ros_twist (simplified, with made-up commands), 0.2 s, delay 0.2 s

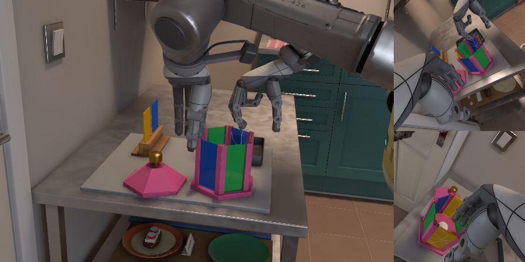R 455 242 164, 4 9 -100, 99 11 5, 56, tips 10 -3 134, 26 70 136, 7 68 135, -10 43 71. L 513 488 212, 0 1 -100, -26 97 0, 42, tips 14 -22 134, 25 -80 135, 6 -80 135, -11 -80 131. Base. Camera 321 1158 477, 25 -90 -34, -96 -28 4

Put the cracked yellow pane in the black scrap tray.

right_twist: {linear: {x: 0.000, y: 0.002, z: 0.000}, angular: {x: -0.04, y: -0.01, z: 0.00}}
right_gripper: {position: 0.040}
right_thumb: {thumb_x: 0.007, thumb_y: 0.033, thumb_z: -0.001}
right_index: {index_x: 0.000, index_y: 0.000, index_z: 0.000}
right_middle: {middle_x: 0.000, middle_y: 0.000, middle_z: 0.000}
right_ring: {ring_x: 0.000, ring_y: 0.000, ring_z: 0.000}
left_twist: {linear: {x: 0.000, y: 0.000, z: 0.000}, angular: {x: 0.00, y: 0.00, z: 0.00}}
left_gripper: {position: 0.042}
left_thumb: {thumb_x: 0.000, thumb_y: 0.000, thumb_z: 0.000}
left_index: {index_x: 0.000, index_y: 0.000, index_z: 0.000}
left_middle: {middle_x: 0.000, middle_y: 0.000, middle_z: 0.000}
left_ring: {ring_x: 0.000, ring_y: 0.000, ring_z: 0.000}
cmd_vel: {linear: {x: 0.000, y: 0.000}, angular: {z: 0.00}}
